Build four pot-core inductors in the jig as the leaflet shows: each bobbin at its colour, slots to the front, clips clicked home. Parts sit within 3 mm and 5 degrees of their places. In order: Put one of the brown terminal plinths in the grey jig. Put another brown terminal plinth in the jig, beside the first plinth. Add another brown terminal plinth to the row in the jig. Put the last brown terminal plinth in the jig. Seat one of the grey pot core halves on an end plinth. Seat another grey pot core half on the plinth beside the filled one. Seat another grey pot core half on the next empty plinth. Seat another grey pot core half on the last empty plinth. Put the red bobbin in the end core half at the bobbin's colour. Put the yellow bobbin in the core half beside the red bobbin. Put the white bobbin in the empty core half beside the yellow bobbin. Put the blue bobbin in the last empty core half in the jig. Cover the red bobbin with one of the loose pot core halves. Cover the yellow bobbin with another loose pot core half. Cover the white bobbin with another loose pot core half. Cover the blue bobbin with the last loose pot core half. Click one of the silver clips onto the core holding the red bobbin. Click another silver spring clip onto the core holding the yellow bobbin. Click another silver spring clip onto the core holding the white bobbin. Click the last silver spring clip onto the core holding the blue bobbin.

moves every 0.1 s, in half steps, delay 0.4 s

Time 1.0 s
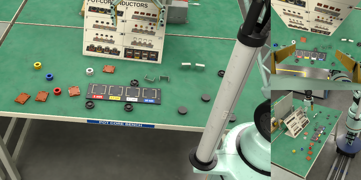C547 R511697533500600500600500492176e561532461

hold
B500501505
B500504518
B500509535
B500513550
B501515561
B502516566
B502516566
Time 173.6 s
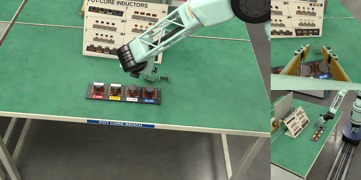C547 R524739511524571566594501465061e581593425

R503504499
hold
hold
hold
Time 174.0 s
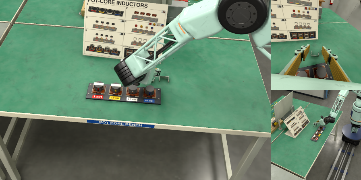C547 R528743513531562572592500461061e575601425

hold
R500520500
R499542502
R499560502
R500560500
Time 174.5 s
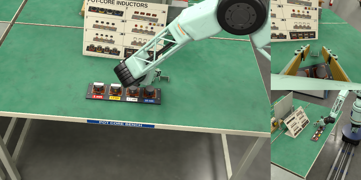C547 R529744513531561573592500461061e575602424

R500546500
R500526500
R500510500
hold
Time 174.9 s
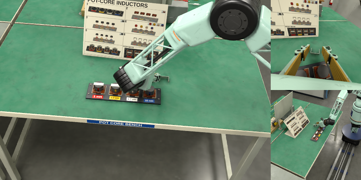C547 R529753513532561572592500460061e571608426

hold
R498500499500500500471
hold
R500500500
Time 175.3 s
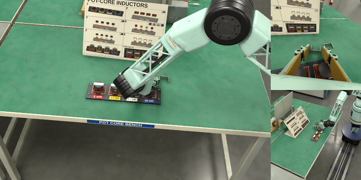C547 R529758513531561573592500461061e569612427

hold
hold
hold
R500484500
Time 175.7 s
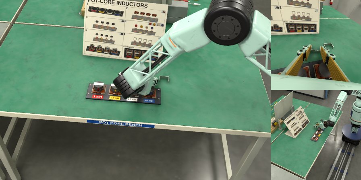C547 R528758513531561573592500461046e569613427

R500468500
R501462498492498503500
R500466500484498507500
R500468500475496509500
R497472497467494513500
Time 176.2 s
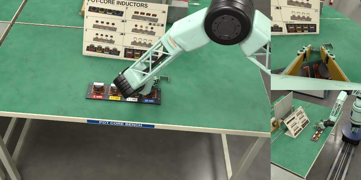C547 R529757513531561573592500461045e569612426

R497472497463492513500
R493470495460492514500
R491470494460492514500
R490472494460492514500
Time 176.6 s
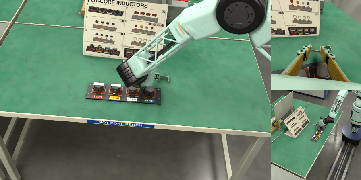C547 R528750513527569568593500463045e576601427

R488476493460492514500
R486476492460494514500
R483478489461494512500
R479480487459492512500
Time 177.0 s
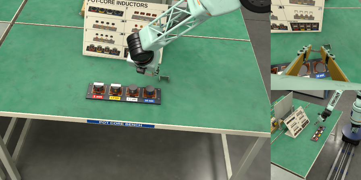C547 R527743512517586549595499469045e589589433

R477484487459492512500
R477486487459492512500
R476490484459492512500
R474494483458492509500
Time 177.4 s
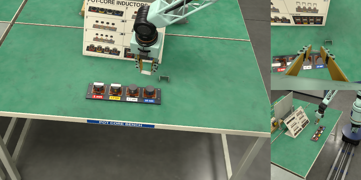C547 R525739510508596528596500473045e597584440

R472498483458492509500
R474500483458492509500
R475504481458492509500
R477512482458492509500
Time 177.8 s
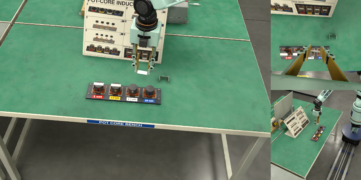C547 R520735506500600498598500480045e600587450

R479518483457492506500
R484522487457494505500
R488528491462494504500
R494528493468496505500
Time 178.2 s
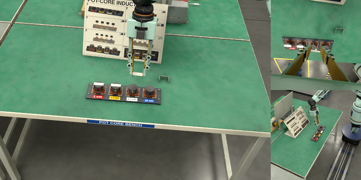C547 R514734503496596471599500486045e598599461

R497524497479498505500
R501514498
R501508498
R500502500
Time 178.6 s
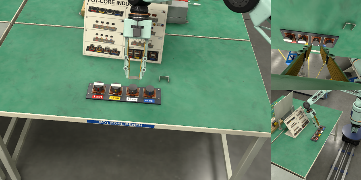C547 R510738500496584446600499492045e594618473

hold
R500500500
hold
hold
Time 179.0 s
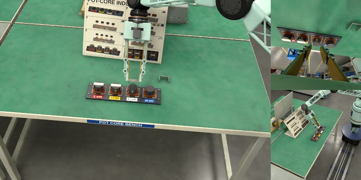C547 R510741499495579438600500493045e593626478

hold
R499510502498498499500
R497518501496498500500
R498522499
R500520500
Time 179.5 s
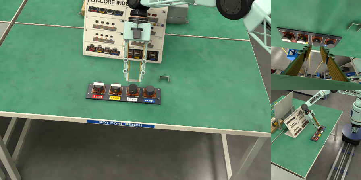C547 R510742499495579439600500493045e593626478

R500526500
R500532500
R500528500
R500520500
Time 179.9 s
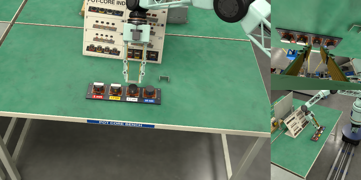C547 R510744500496578437600500494045e592630479

R500516500
R501514498
R501514498
R501518498
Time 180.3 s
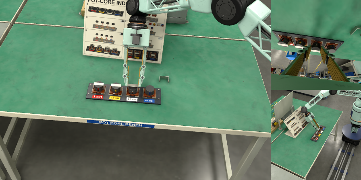C547 R510750499496577437600500494045e591634480

hold
hold
R501512498
R501508498
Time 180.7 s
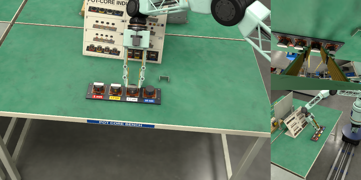C547 R510752500495577437600501494045e591635481

hold
hold
R500500500
R502494501
